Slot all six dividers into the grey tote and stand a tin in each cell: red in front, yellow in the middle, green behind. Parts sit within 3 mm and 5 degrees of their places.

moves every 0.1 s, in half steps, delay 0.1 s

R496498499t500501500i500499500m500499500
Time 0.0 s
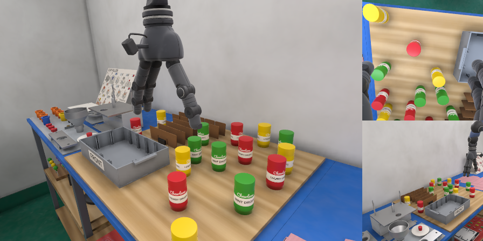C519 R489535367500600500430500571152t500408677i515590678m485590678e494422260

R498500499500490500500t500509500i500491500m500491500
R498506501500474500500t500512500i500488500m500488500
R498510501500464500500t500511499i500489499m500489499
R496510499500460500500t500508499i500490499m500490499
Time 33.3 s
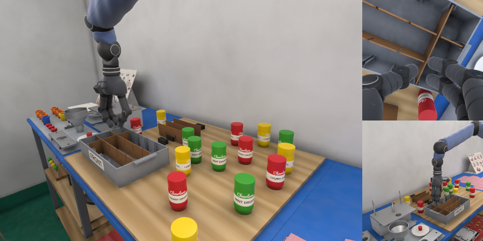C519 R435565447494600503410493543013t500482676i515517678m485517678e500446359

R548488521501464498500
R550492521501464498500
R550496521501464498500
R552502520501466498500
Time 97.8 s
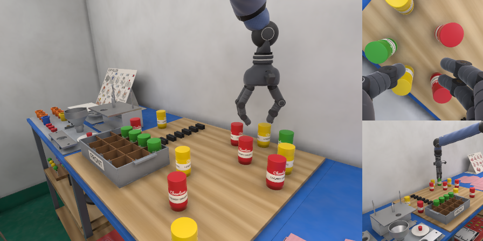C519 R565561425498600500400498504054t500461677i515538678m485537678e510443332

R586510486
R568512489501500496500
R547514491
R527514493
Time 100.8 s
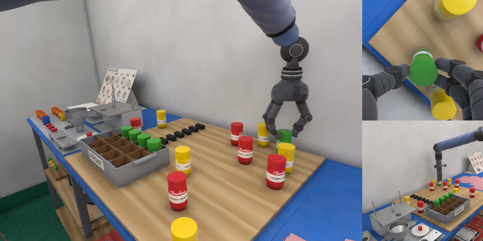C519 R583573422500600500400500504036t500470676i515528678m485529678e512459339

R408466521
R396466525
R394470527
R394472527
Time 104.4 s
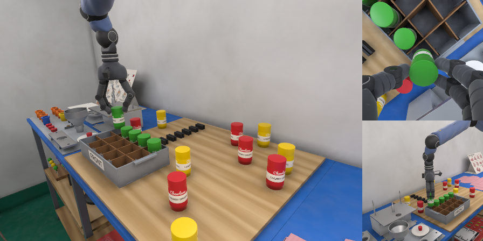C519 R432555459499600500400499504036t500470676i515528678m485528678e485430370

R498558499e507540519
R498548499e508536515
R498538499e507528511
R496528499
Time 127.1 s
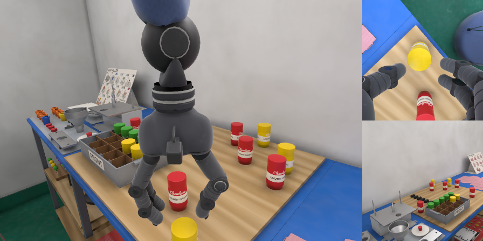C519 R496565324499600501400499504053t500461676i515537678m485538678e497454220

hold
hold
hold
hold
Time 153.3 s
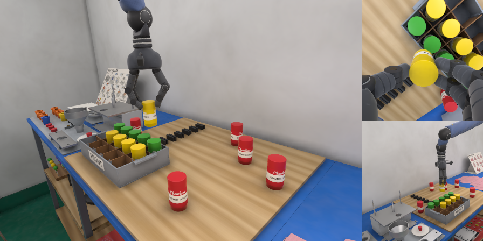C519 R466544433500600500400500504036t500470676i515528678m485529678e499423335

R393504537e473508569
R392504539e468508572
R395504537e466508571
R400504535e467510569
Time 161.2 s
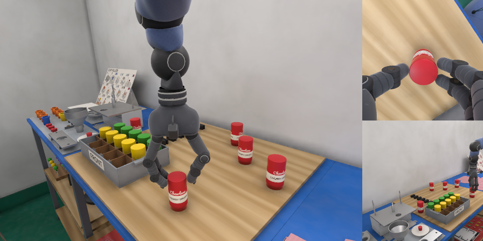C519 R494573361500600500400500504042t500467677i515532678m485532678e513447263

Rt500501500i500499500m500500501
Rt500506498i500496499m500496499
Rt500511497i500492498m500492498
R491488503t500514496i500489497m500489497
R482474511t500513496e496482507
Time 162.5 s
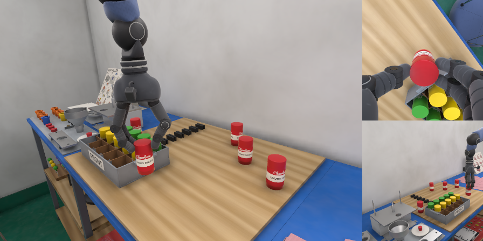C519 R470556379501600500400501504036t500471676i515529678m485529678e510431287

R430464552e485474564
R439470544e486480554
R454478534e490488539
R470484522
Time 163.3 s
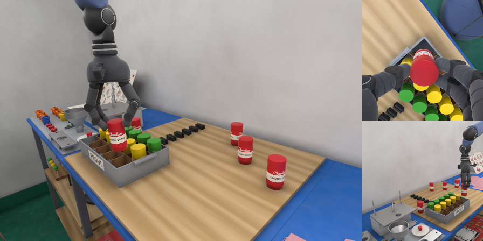C519 R451548393500600500400500504036t500471676i515529678m485529678e505422308

hold
R498508499
R498524499
R498544499499502502500
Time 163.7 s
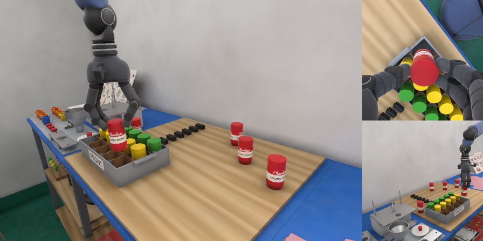C519 R451548393500600500400500504036t500471676i515529678m485529678e506423308

R498562499e517542520
R498566501500500500500
R496560501
R496550499
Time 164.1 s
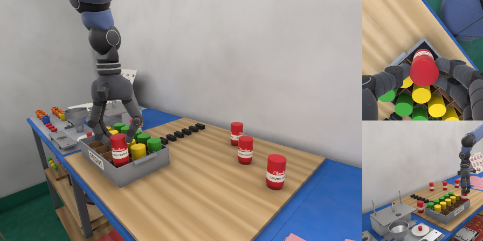C519 R452561393499600499400499505036t500471676i515529678m485529678e509431313

R498542499
R498530499
R496520499
R496512499
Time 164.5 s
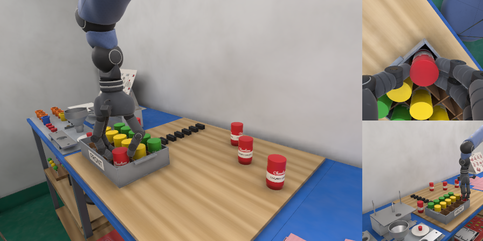C519 R452570393499600499400499505036t500471676i515529678m485529678e512438316

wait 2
R498500501t500509497i500492498m500492498
Rt500503499i500498499m500498499
R498500501t500499500i500501500m500501500
Rt500498500i500502500m500502500
Rt500497500i500503500m500503500
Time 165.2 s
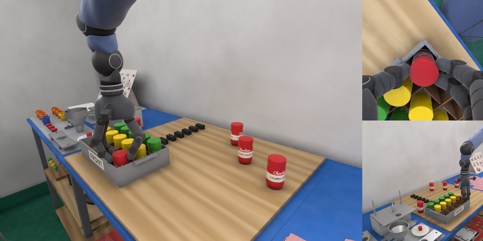C519 R451573393499600500400499505039t500469676i515530678m485531678e512440317

Rt500495500i500504500m500504500
Rt500493500i500507500m500507500
Ri500505500m500505500
Rm500503500
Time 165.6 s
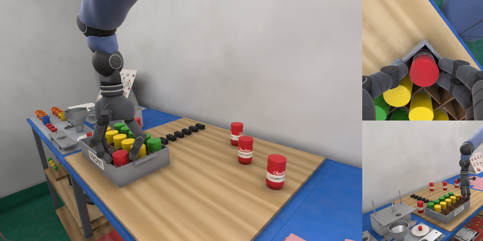C519 R451573393499600500400499505050t500463676i515536678m485536678e512440317

R498494501
R498478501
R496458505e489470486
R494440527e480456502
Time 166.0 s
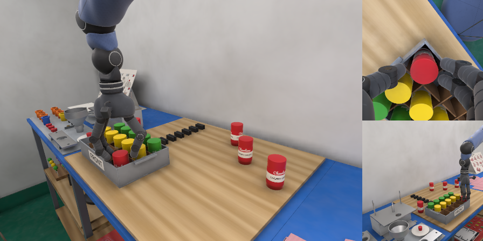C519 R452570393499600500400499505054t500461676i515537678m485538678e512439316

R492434554
R490450581
R490468597
R490484603e471490581
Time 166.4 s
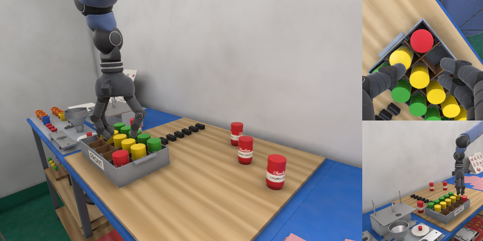C519 R450558407499600499400499504054t500461676i515538678m485538678e507430322

R489492605501500498500e471496583
R489496605e473506584
R488502603e476514580
R488506603e471516583
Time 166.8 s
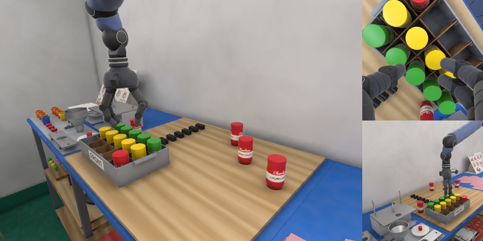C519 R449557429499600499400499505054t500461676i515538678m485538678e500429341

R490510603502500499500e470518581
R489510605e468522580
R489512605e464524579
R489516601e462526578
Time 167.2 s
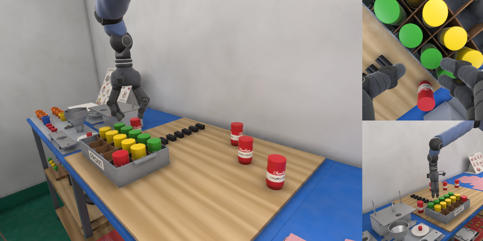C519 R447560452499600499400499505054t500461676i515538678m485538678e493433360

R490518597e461526574
R491520585
R491520570
R493516550
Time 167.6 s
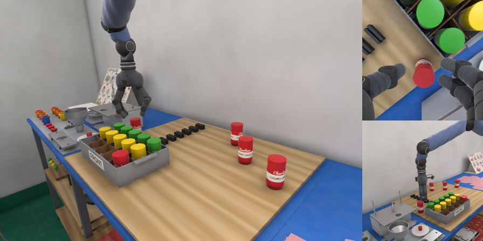C519 R445564472499600499400499505054t500461676i515538678m485538678e484437376

R495512532
R498506514
R499500502502500499500
hold
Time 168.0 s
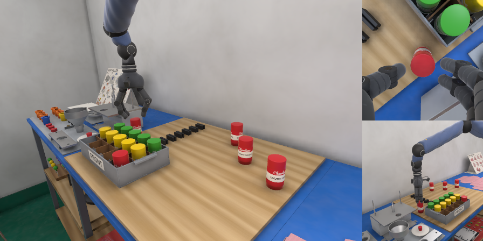C519 R444567478499600499400499504054t500461676i515538678m485538678e480441382

hold
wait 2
R498500499
R498506499
R498510499
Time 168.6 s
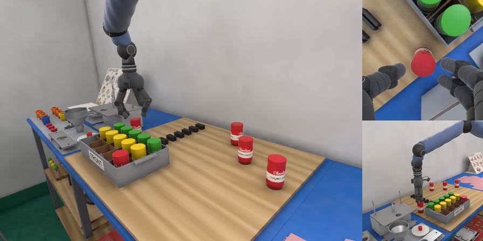C519 R445567478500600500400500504054t500461676i515538678m485538678e481441382

R498510501
R498508501
R496508499
R498508499
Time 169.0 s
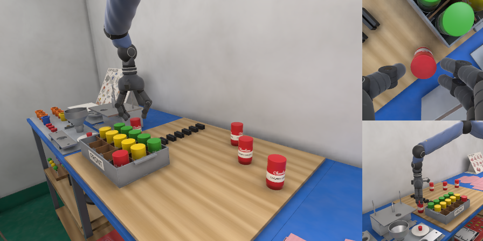C519 R445569478500600500400500504054t500461676i515538678m485538678e481442383

R498508499
R498508499t500505500i500495500m500495500
R498510499
R498508499t500505500i500495500m500495500
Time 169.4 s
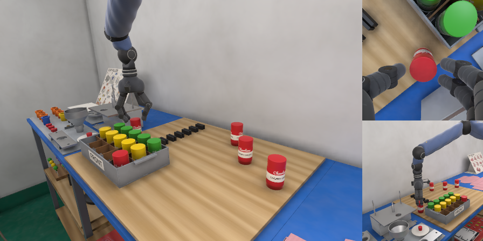C519 R444571478500600500400500504053t500462676i515537678m485537678e481444383

R498506499t500505500i500495500m500495500
R498506499t500505500i500495500m500495500
Rt500505500i500495500m500495500
Rt500499500i500499500m500495500
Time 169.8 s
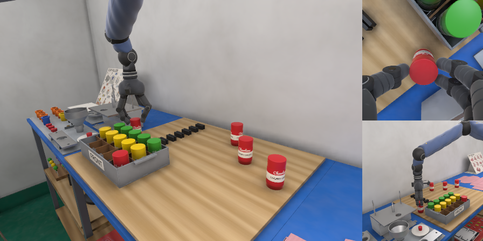C519 R445573478500600500400500504040t500468677i515531678m485530678e481445383

Rt500503499i500497499m500498499
Rt500508497i500494498m500495498
R498494499t500512497i500492498m500494498
R498476499e494484498
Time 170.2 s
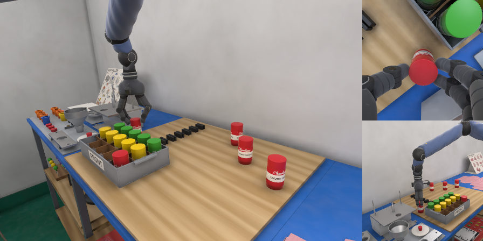C519 R445574478500600500400500504038t500468676i515529678m485528678e482445384

R498450499t500510498
R497422495t500510497i500491497m500493498
R496408486t500511497m500492498
R496410465t500512496i500490497m500491498
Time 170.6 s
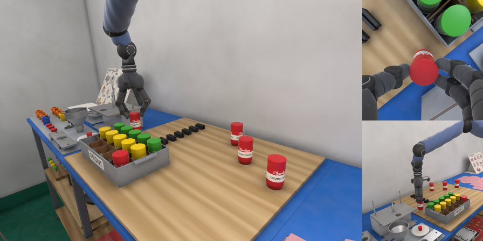C519 R445564478500600500400500505036t500470676i515529678m485528678e481439381

R495420440t500513496i500489497e515446444
R495438419e524454432
R495456407e533466426
R492472400
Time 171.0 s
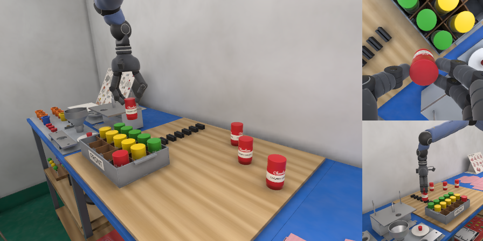C519 R444549469500600501400500504036t500470676i515529678m485528678e484427369

R492484400
R493492398
R491496397e534494427
R491502397e531496430
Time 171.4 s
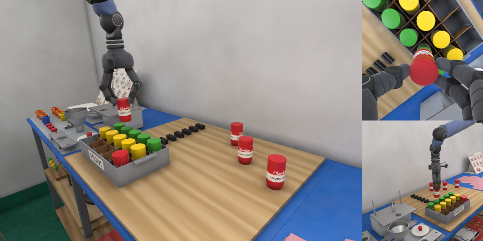C519 R443543444500600501400500504036t500470676i515529678m485528678e492423351

R491506397e532500428
R492508400e531506430
R493510404e528508433
R493512419e524508442
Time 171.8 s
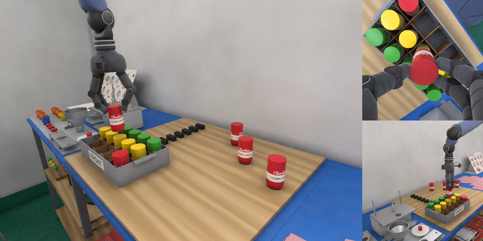C519 R442545422500600501400500504036t500470676i515529678m485528678e499422335

R493510433
R493508452
R495504469
hold
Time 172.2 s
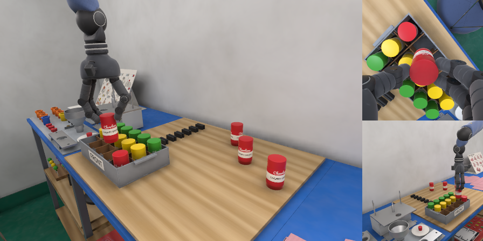C519 R441547407500600501400500504036t500470676i515529678m485528678e503423325

R497498497
hold
hold
R498514499
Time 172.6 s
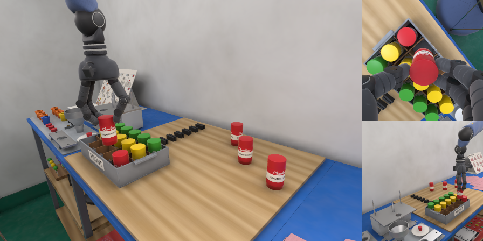C519 R441547405500600500400500504036t500470676i515529678m485528678e503424324

R498534499
R498554499e516538515
R498566499e517544520
R498566501e519548520
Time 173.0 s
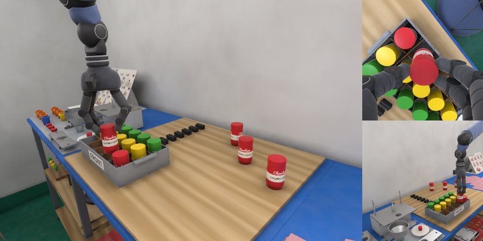C519 R441557404500600500400500504036t500470676i515529678m485528678e505428326

R498556501e516544517
R496546499e513538512
R496538499e512532510
R498526501e509524505
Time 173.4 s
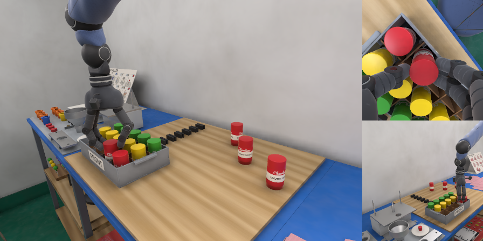C519 R441569404499600500400500504036t500470676i515529678m485528678e508437332

R498518501e508518502
hold
hold
hold
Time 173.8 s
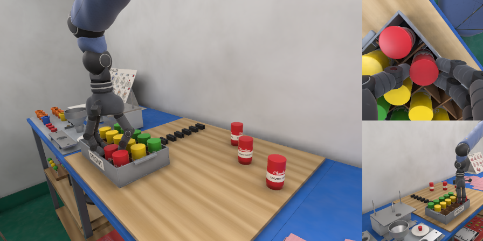C519 R441572405500600500400500504036t500470676i515529678m485528678e508441333

hold
R498500501t500506498i500495499m500495499
R498502501t500499500i500499500m500499500
Rt500498500i500502500m500502500
Rt500498500i500503500m500503500
R498500499t500497500i500504500m500504500
Rt500494500i500507500m500507500
